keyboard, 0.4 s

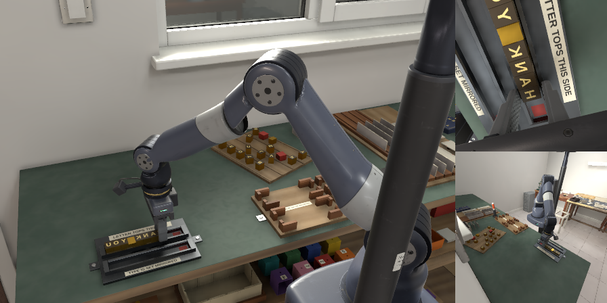R -157 696 800, 0 100 0, -38 0 93, 31. Base. Camera 728, 1 50 86, 100 -1 0

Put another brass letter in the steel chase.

> d4 r24 w6 q1
